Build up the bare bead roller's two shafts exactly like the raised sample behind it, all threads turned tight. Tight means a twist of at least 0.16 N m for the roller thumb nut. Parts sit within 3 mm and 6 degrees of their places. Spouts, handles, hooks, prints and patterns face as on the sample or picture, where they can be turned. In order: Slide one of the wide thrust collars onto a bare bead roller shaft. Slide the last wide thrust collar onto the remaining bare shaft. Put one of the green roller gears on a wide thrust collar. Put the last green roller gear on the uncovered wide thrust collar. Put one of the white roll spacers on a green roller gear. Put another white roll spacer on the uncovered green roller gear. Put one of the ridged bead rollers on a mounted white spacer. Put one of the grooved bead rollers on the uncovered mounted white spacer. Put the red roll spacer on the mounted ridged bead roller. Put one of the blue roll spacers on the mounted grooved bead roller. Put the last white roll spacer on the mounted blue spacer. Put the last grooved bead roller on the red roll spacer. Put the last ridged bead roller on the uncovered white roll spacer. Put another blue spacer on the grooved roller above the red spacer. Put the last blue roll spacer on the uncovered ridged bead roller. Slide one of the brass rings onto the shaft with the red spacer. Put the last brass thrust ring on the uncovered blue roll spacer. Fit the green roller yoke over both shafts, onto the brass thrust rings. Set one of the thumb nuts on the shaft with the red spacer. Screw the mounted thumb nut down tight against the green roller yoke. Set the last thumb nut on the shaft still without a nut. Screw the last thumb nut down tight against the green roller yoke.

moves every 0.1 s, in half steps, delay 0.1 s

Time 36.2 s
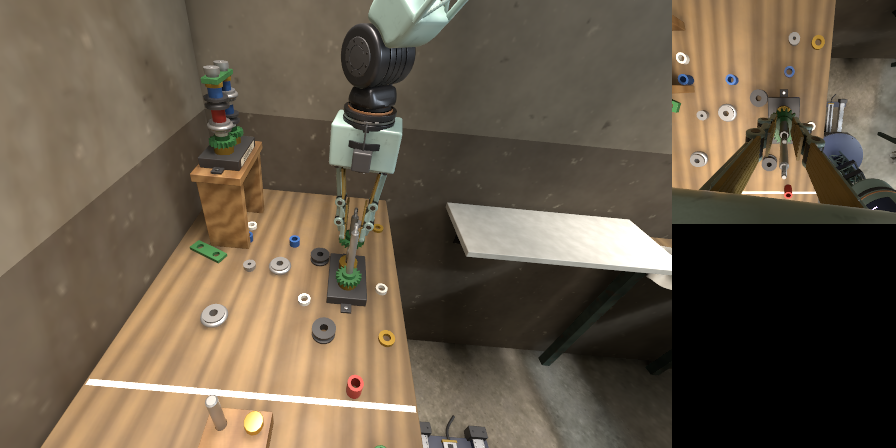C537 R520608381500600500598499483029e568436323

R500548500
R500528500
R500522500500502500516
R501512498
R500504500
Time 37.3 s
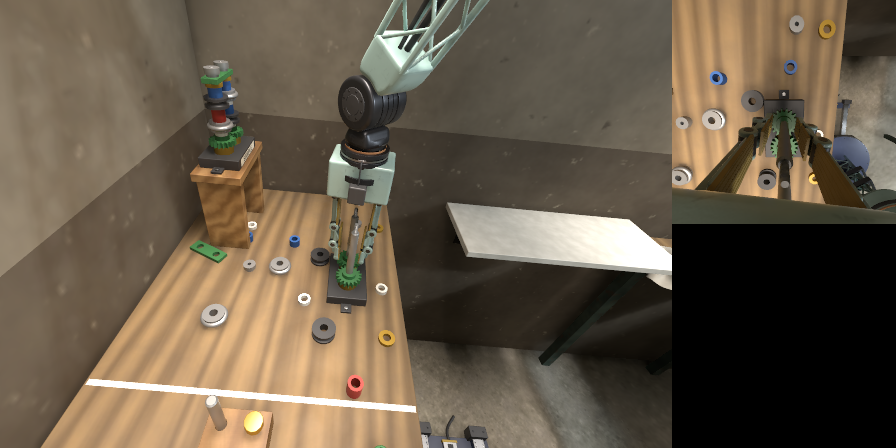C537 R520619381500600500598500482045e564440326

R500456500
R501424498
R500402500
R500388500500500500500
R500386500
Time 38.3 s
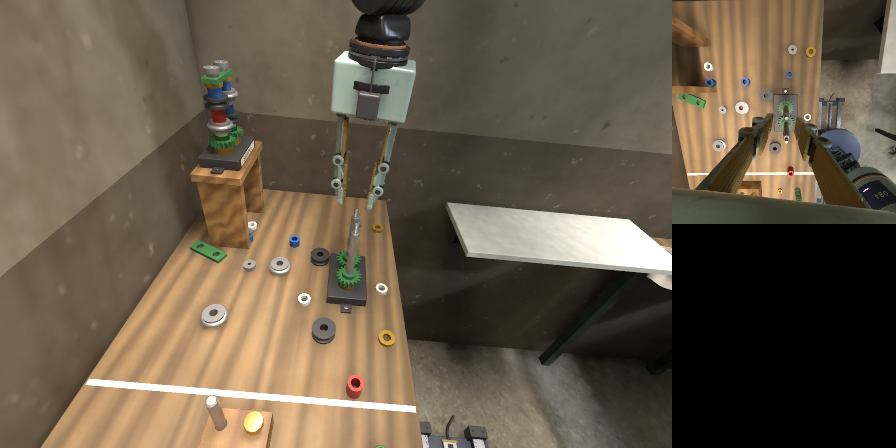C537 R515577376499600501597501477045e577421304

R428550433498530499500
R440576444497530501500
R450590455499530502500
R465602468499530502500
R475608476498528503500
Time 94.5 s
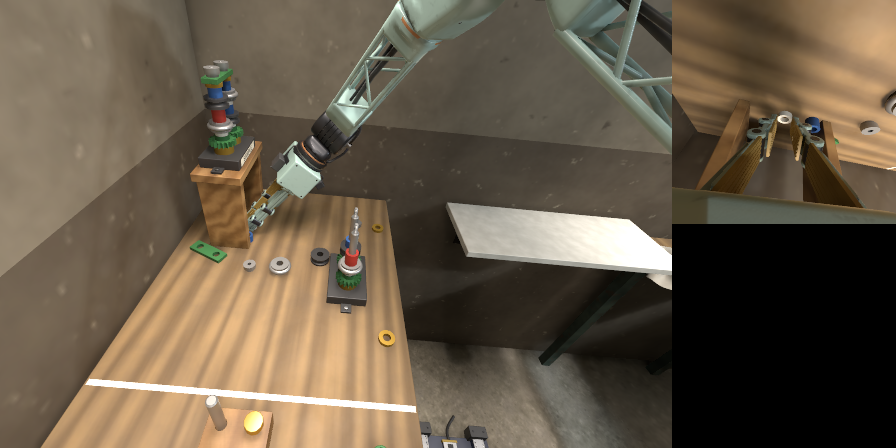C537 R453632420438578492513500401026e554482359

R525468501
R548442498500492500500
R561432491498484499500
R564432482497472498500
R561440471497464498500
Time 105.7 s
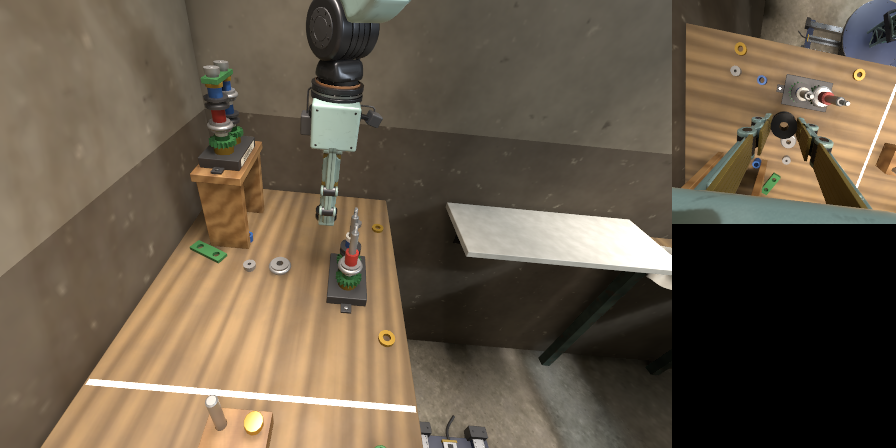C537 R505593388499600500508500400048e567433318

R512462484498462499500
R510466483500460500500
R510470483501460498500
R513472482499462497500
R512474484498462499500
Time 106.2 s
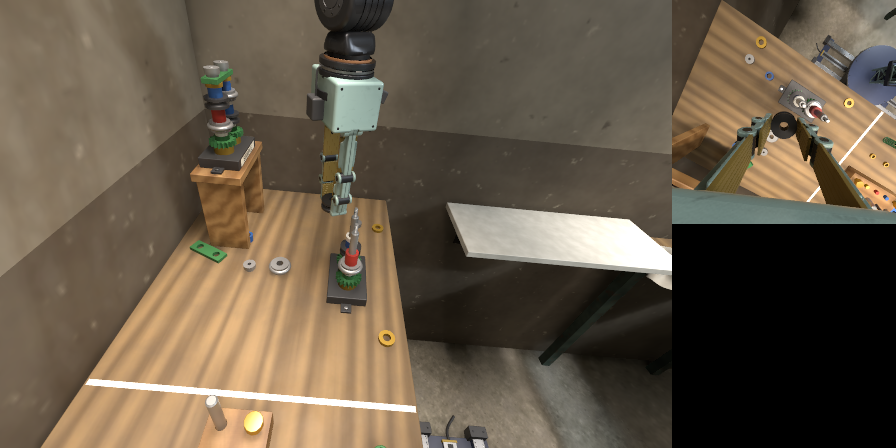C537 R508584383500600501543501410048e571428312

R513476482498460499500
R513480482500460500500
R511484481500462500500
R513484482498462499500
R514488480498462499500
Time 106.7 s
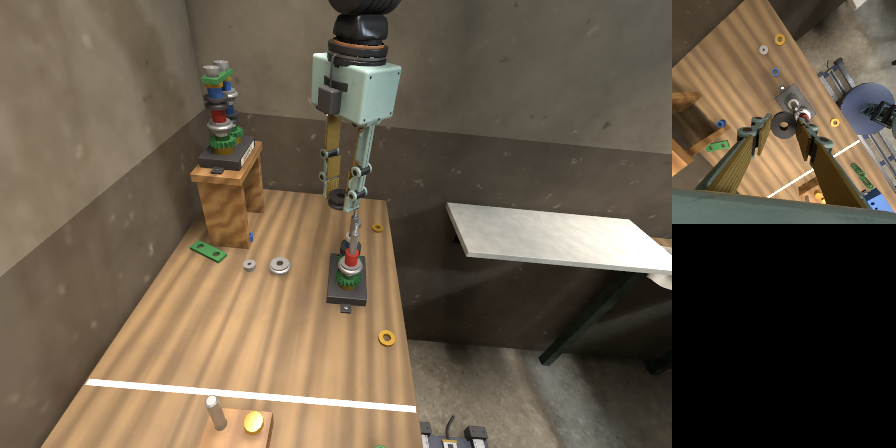C537 R511579379499600501573501431048e575423307

R514494480498462499500
R515494479498462499500
R514496480498460499500
R515502479498460499500
R515504479500462500500
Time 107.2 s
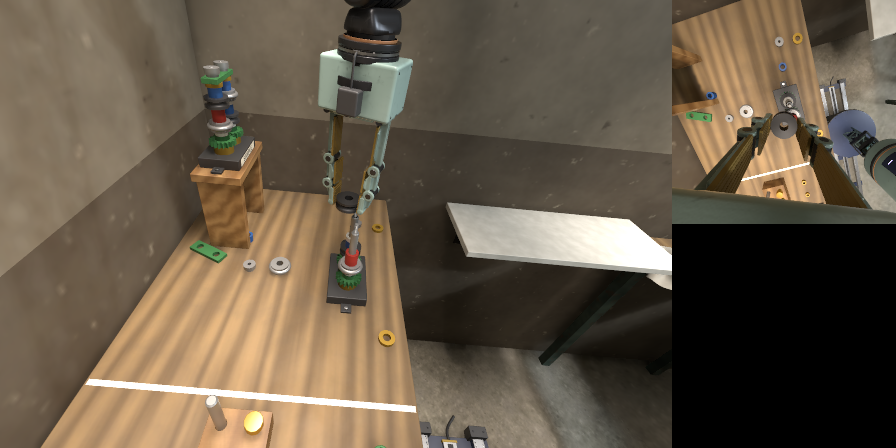C537 R515577373500600500593500463048e578420304

R516508477500462500500
R516508477500464500500
R510508483498472499500
R507506488498480499500
R503504495
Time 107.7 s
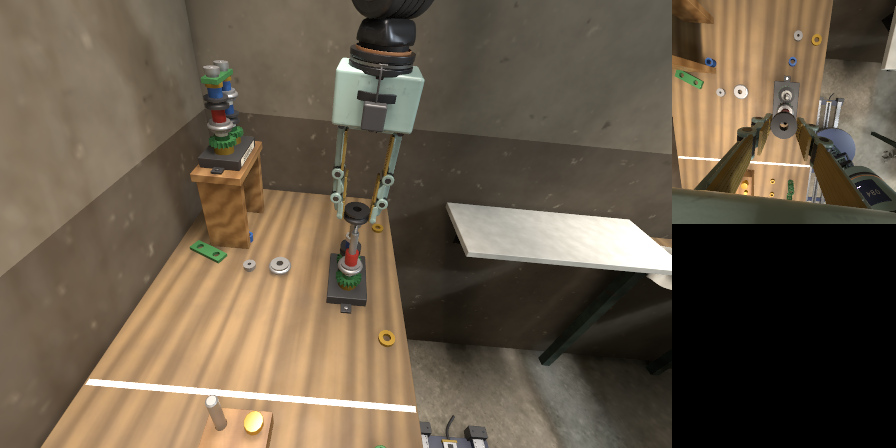C537 R519580368500600500600500493048e580419301

hold
R500498500500500500500
hold
R500502500
R500516500
R500532500
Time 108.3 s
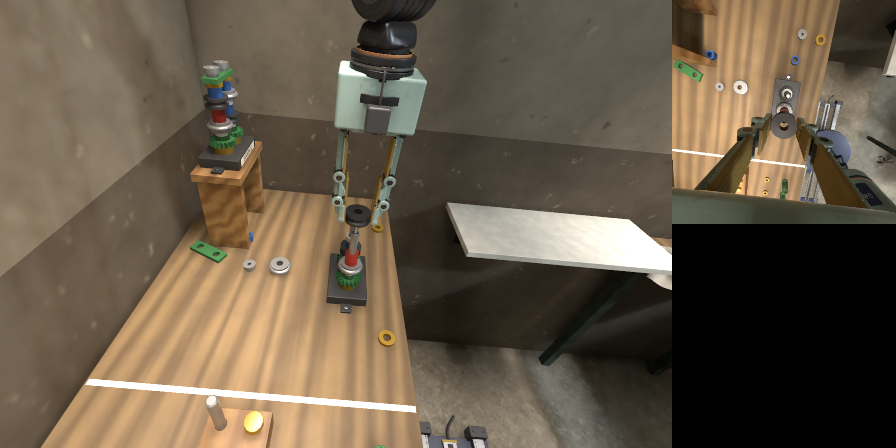C537 R519581367500600500600500496048e579419302

R500544500
R503550499
R500562500
R500570500
R500558500
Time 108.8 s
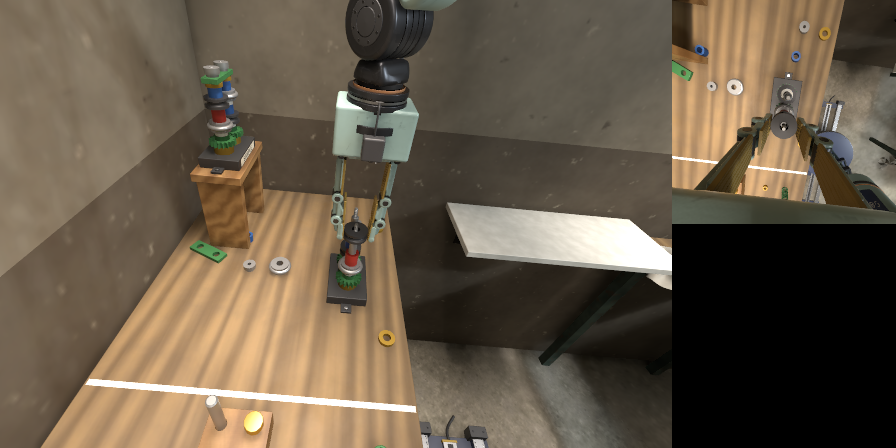C537 R519595367500600499600500495048e573425309

R501536498502500501514
R501514498
hold
hold
hold
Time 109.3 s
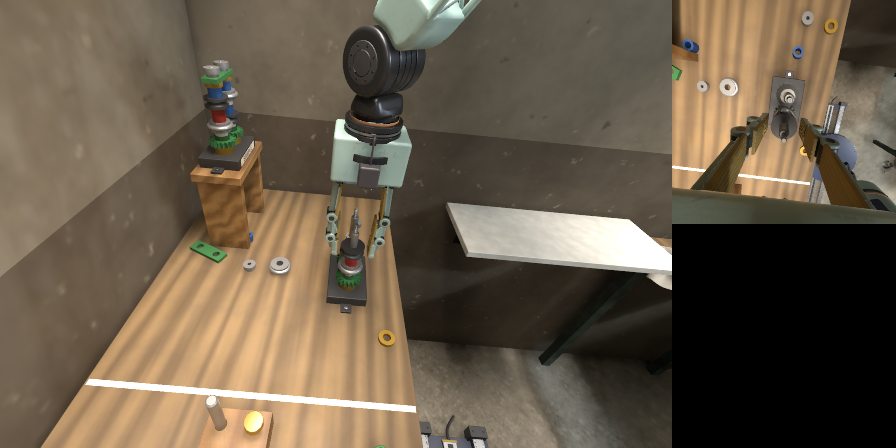C537 R519602367499600500600501495062e571427311

hold
R500482500
R500458500499500497500
R500426500
R496408502
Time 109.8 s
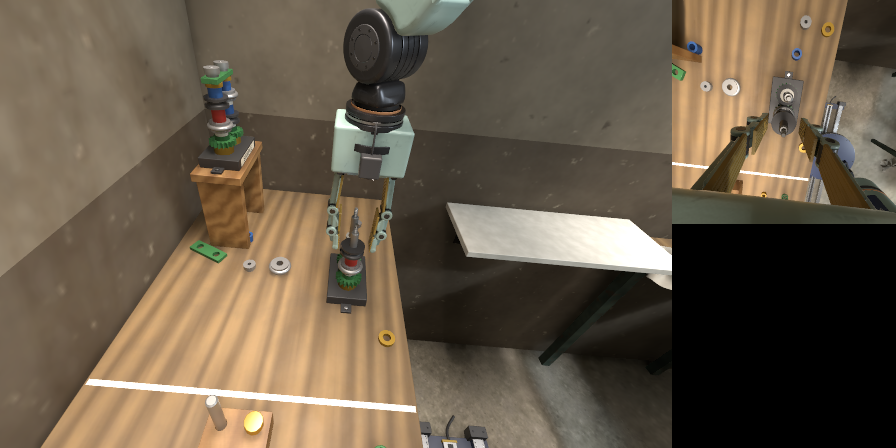C537 R519594367500600500600500495062e574424307

R485402505
R468416511500498500509
R440466520
R418516529
R409558533
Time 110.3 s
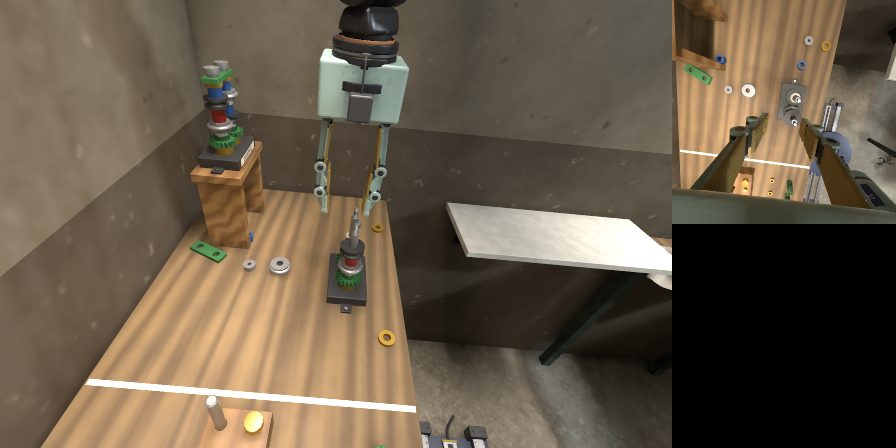C537 R508579371500600500600500496071e573423304

R417572528
R427580527
R433588523
R441594521
R448596518
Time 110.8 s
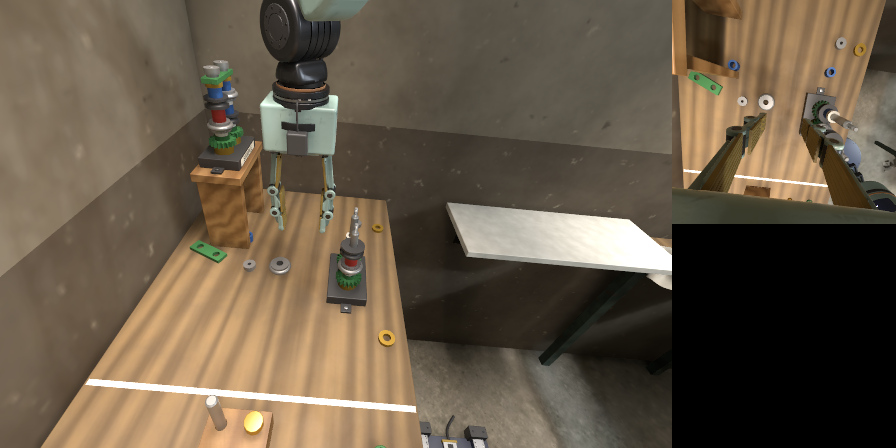C537 R489600378502600499600498496071e554440317

R450600517
R454596515
R463576511
R476550509
R488524505
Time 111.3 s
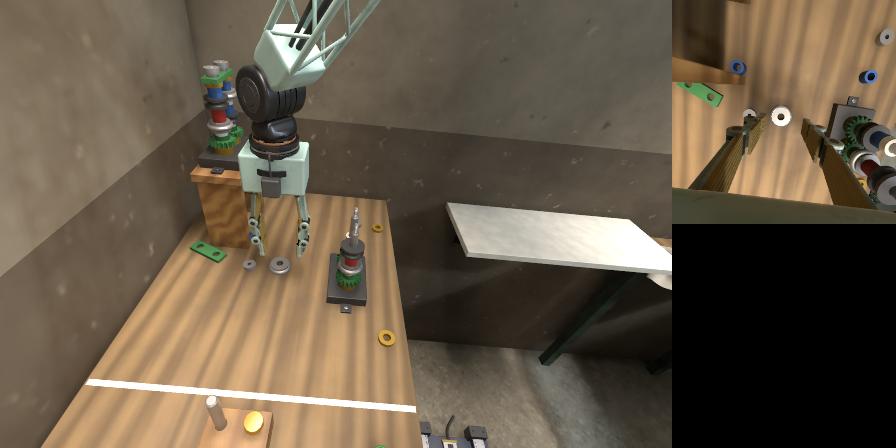C537 R478621381502600499600498496071e542456324

hold
hold
hold
R500524500
R500544500
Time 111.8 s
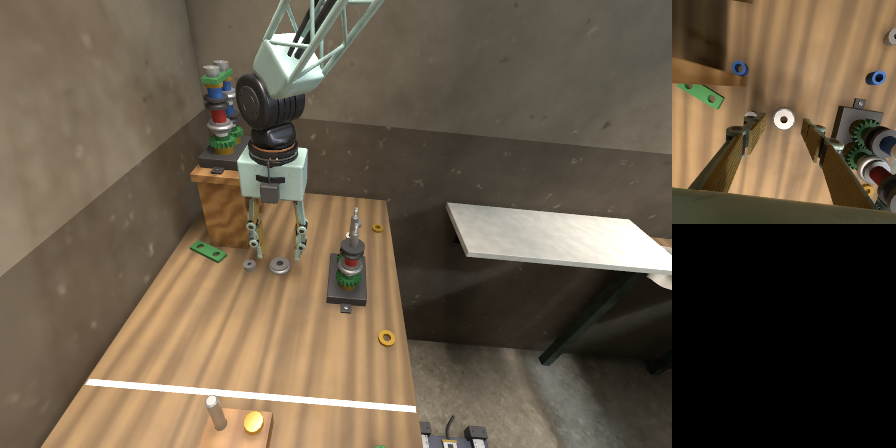C537 R478623381500600500600500496071e541457325

R499554502
R502544501
R500526500
hold
hold
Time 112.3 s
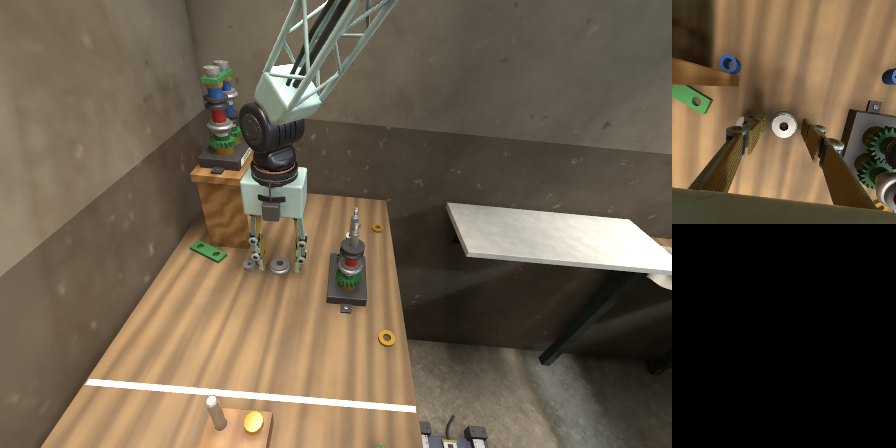C537 R478633381500600500600500496071e538462328

R500500500500502500468
hold
hold
hold
hold
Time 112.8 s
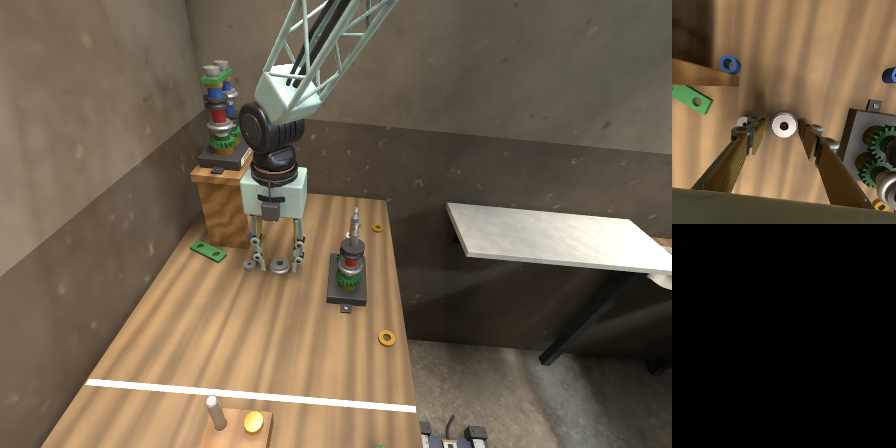C537 R478633381500600500600500495052e538462328

hold
hold
hold
R500482500
R503460499
R510426499
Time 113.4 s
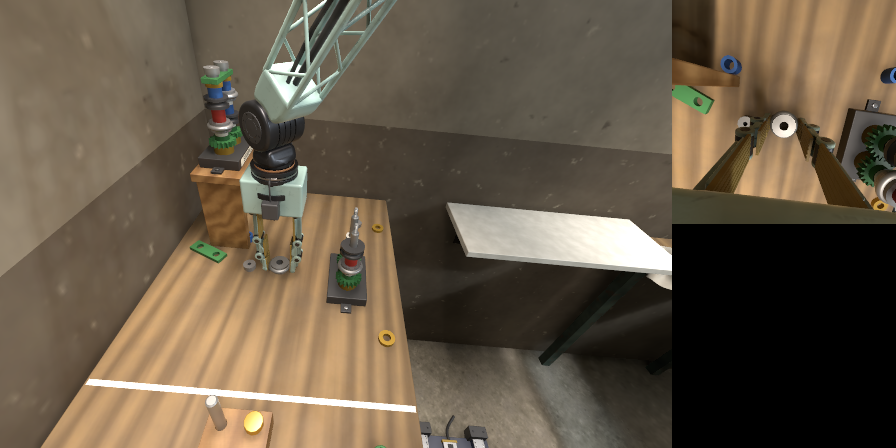C537 R478629381500600500600500495052e539460327

R518404501
R531396499
R538398499
R540400498498498499500
R541398501
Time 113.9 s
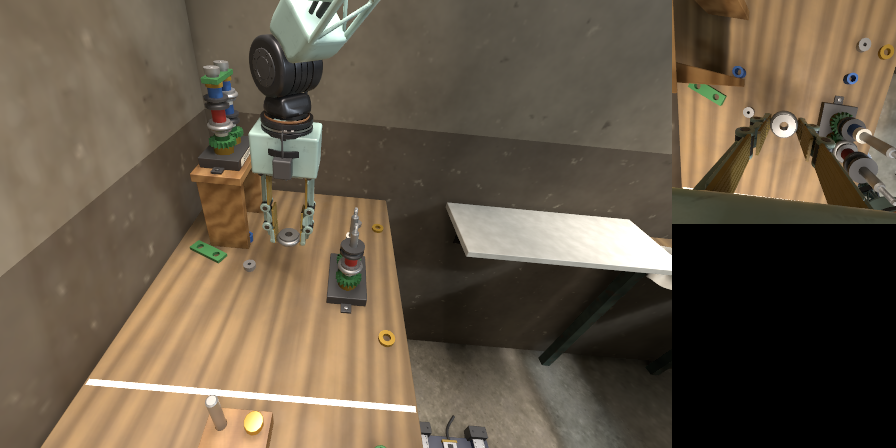C537 R486603381499600501600501496052e552443319

R546400501498500499500
R552406498
R567420497
R582438499
R597464501
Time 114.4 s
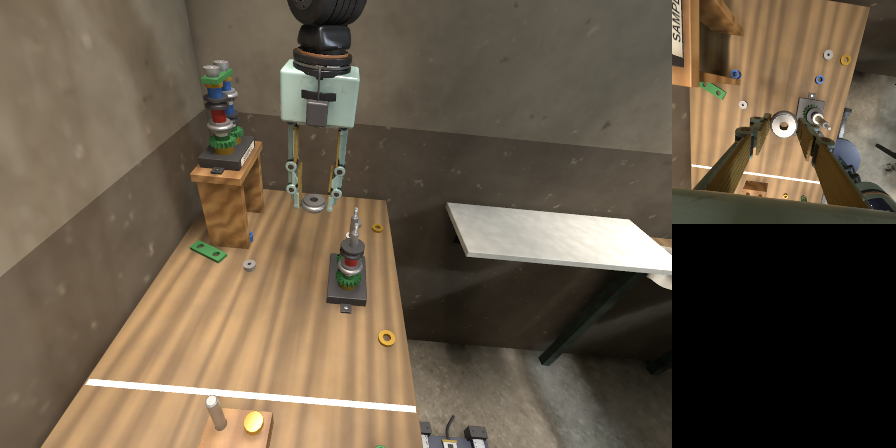C537 R502581381499600501600502496052e569428311

R598484499
R579500500
R554504499
R525504501
hold
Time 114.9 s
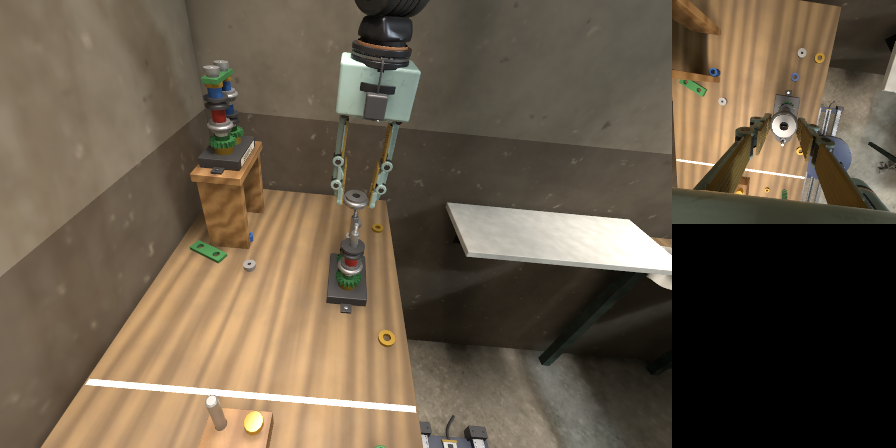C537 R520580381499600500600501496052e580422309

hold
hold
R501514498
R501532498
R500548500
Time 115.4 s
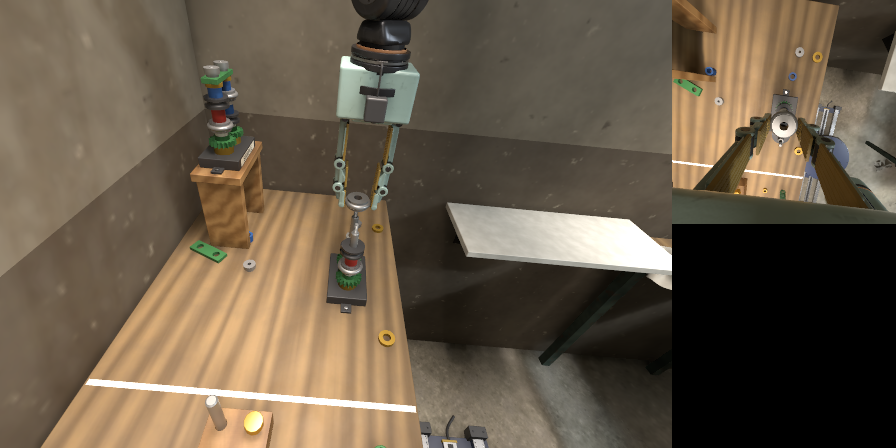C537 R520583381500600500600500496051e578424310

R500552500
R499562502
R500570500
R500558500
R500536500502500501514
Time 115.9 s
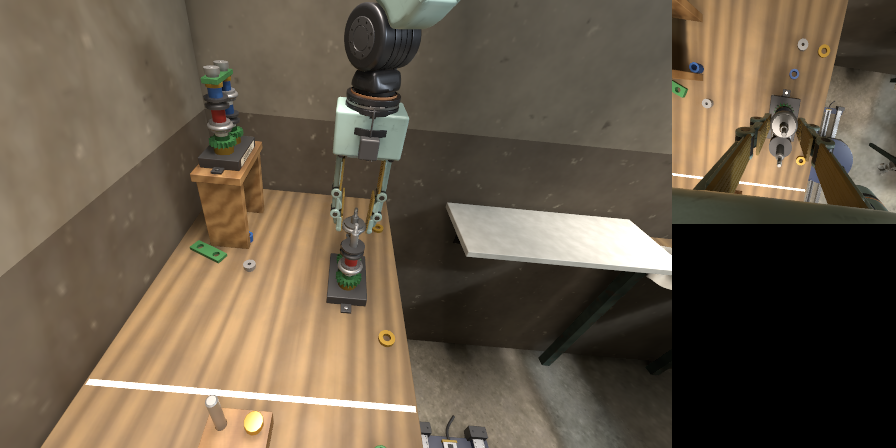C537 R520600381500600500600500496052e572430318

R501512498
R500504500
hold
hold
hold
hold
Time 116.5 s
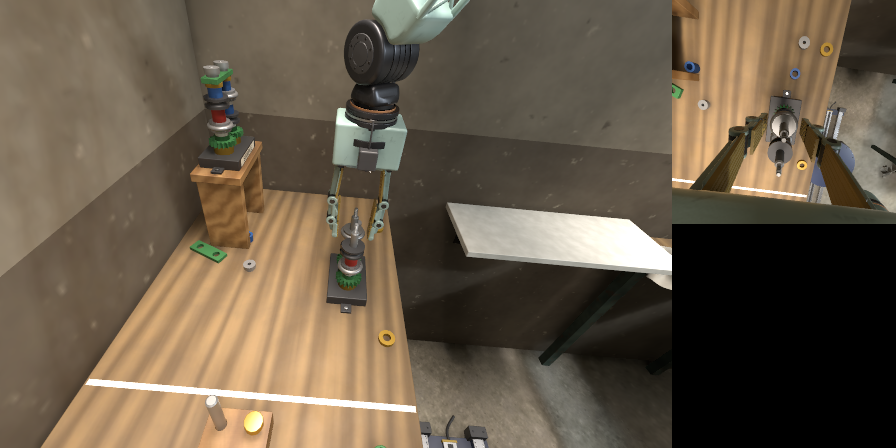C537 R520602381499600500600501496066e572431318

R500480500
R500456500
R500422500
R500410507499500497480
R505440531
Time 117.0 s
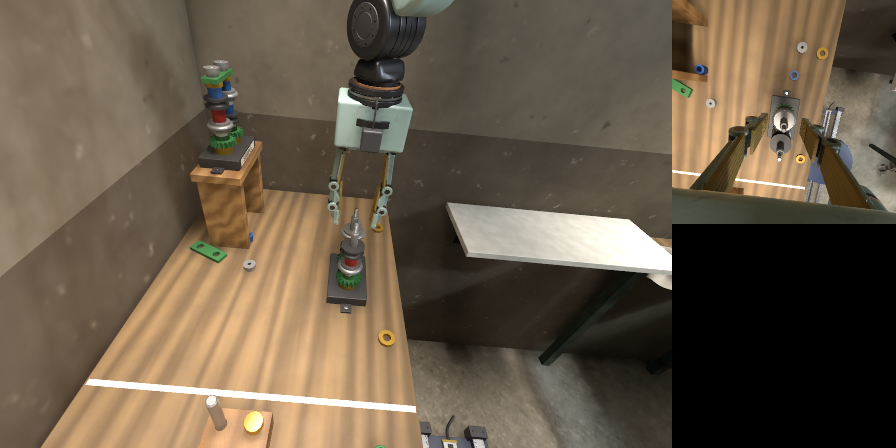C537 R520587381500600501600500496066e576425312

R511494557498502499500
R512550570
R511582564
R510600559
R509604556
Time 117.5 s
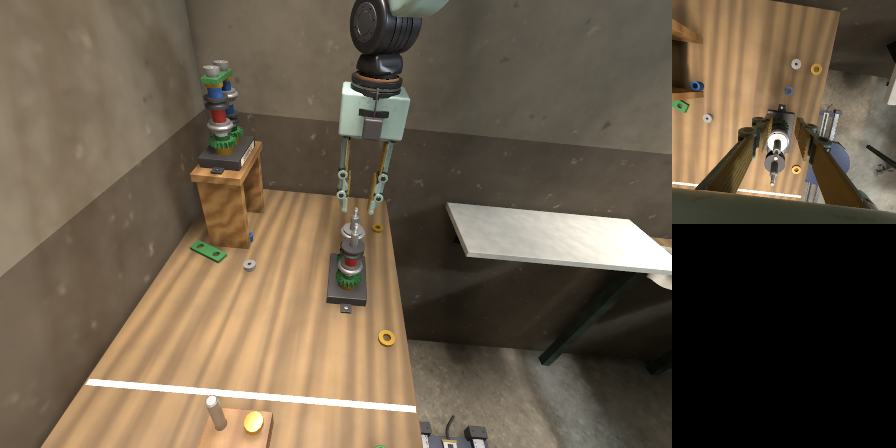C537 R522599397500600499600499495046e573435327

R511602553
R508600549
R506580538
R504554525
R503526511
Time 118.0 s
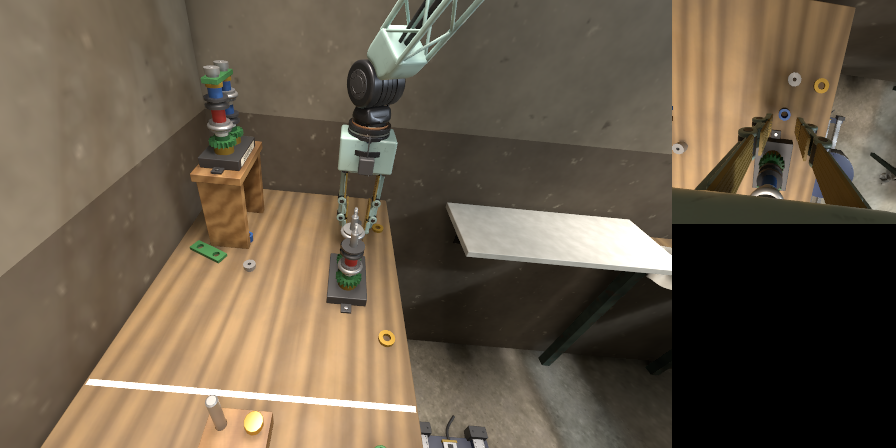C537 R524621408501600498600499495046e569450342

R502510504
R500502500
hold
R500504500
R500522500
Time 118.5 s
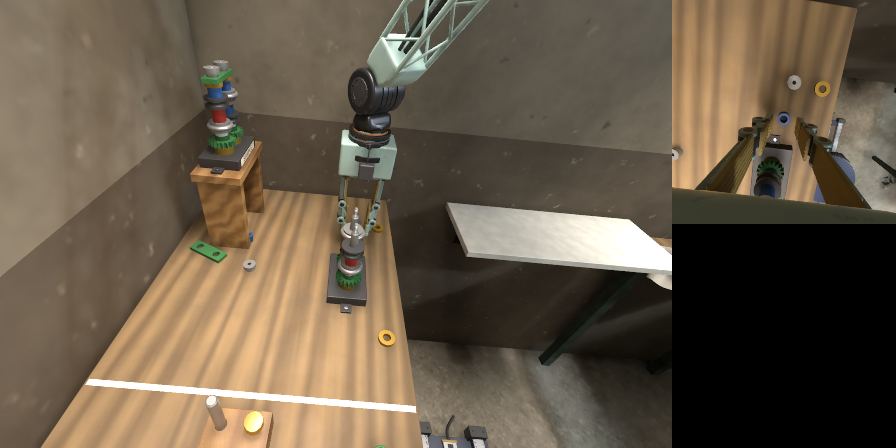C537 R525622408500600500600500495046e568450342

R499542502
R499550502
R500540500
R501524498
hold
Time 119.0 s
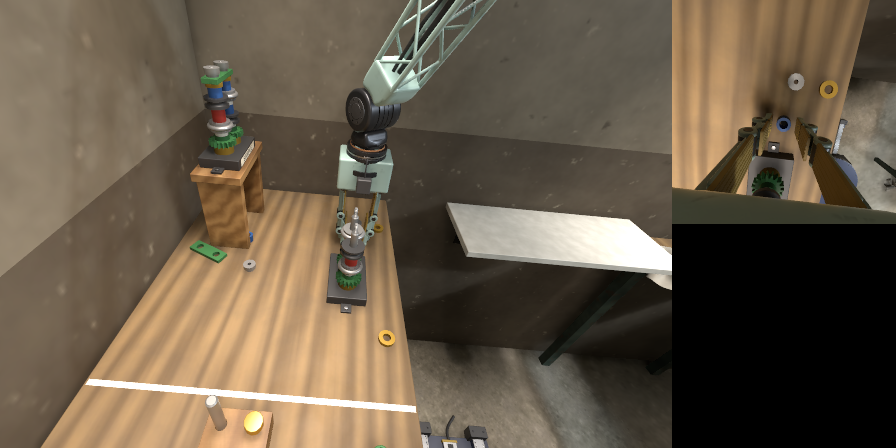C537 R524632408500600500600500495046e566456346

hold
R500498500500500500468
hold
hold
hold
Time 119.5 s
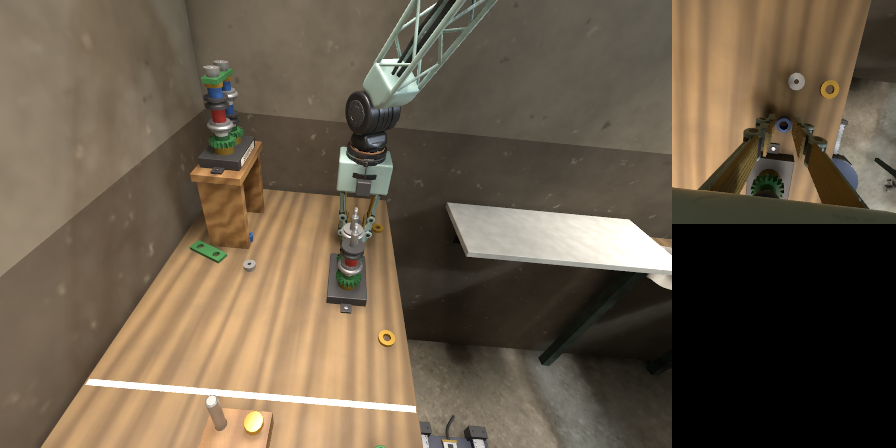C537 R525632408500600500600500495027e566456346

hold
hold
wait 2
R500480500
R500456500
R500422500
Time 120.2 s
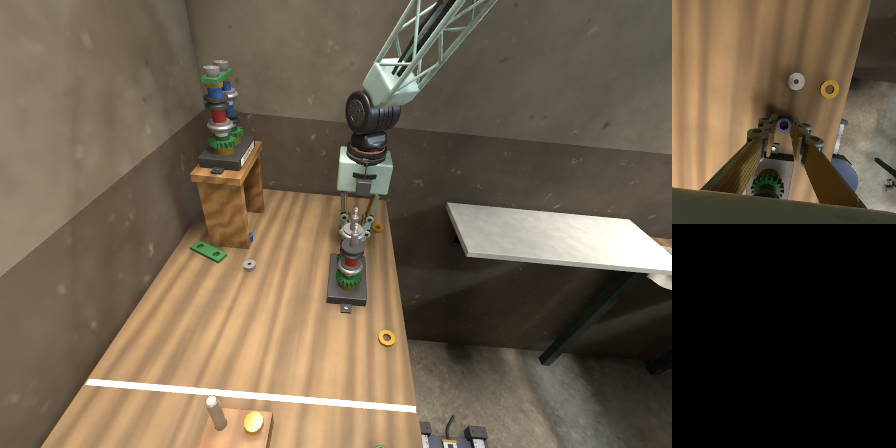C537 R525630408500600500600500495026e567454344

R500402500
R500388496
R499386490
R495390476
R494394462498500499500
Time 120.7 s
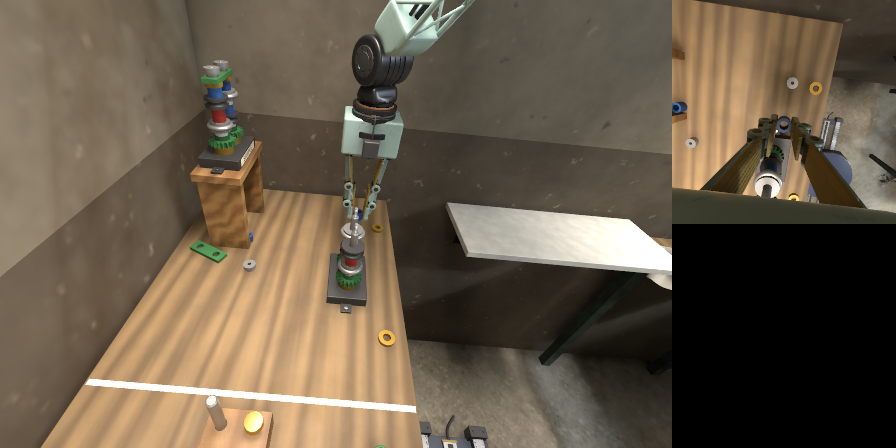C537 R524603407500600501600500495026e575438331

R493404445
R492416430
R488436414
R486454401
R485478391
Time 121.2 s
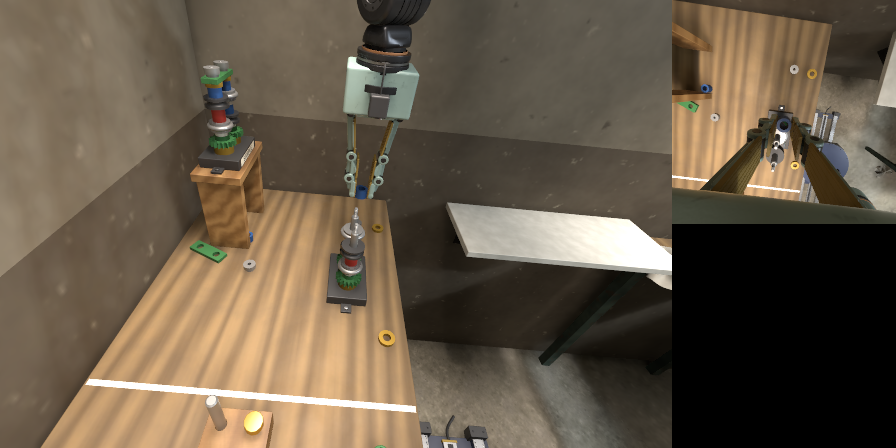C537 R522581389500600502600500495026e580423311

R486492392
R489504415
R492506442
R496506472
hold
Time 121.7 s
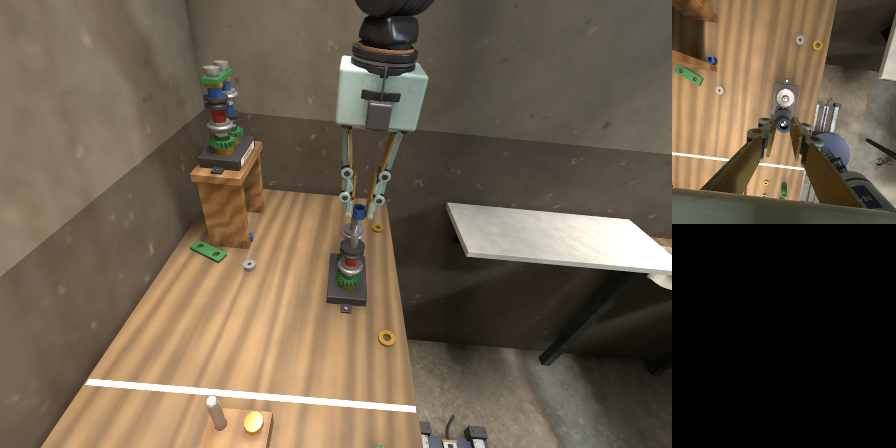C537 R519579368500600502600500495026e580418300

R500502500
hold
hold
hold
R500514500
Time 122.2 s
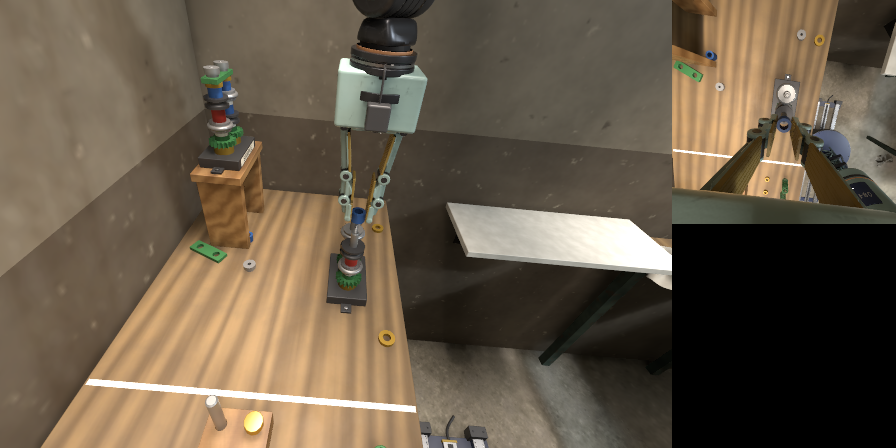C537 R519579367500600500600500495026e580418301

R500530500
R500542500
R500544500
R500548500
R500550500
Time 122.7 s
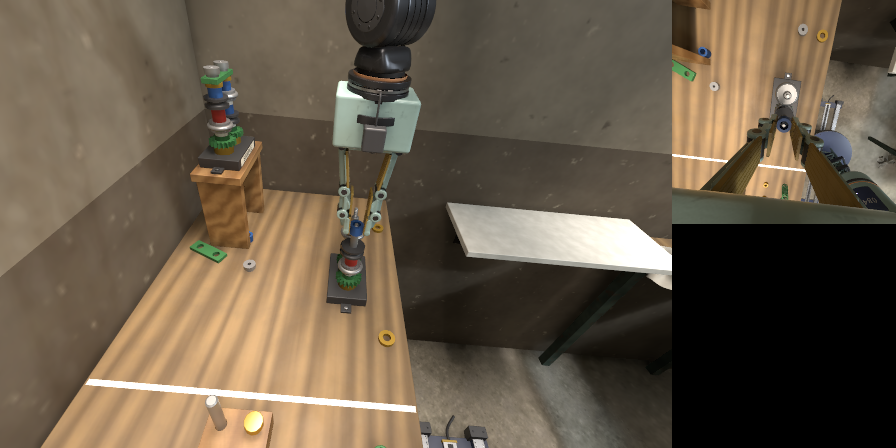C537 R519590367500600500600500495026e576422306

R500540500
R501524498502500501515
R500512500
hold
hold
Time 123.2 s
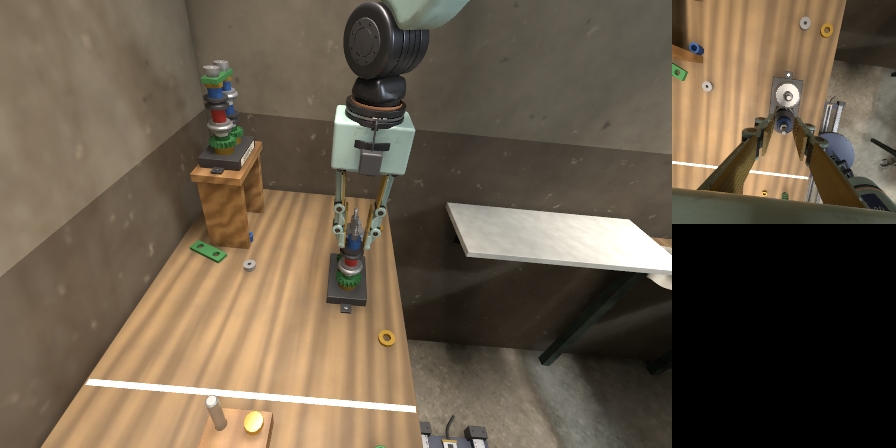C537 R519596367500600500600500495041e573425308

hold
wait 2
R500482500
R498462499
R500432500
R495416504499500502460
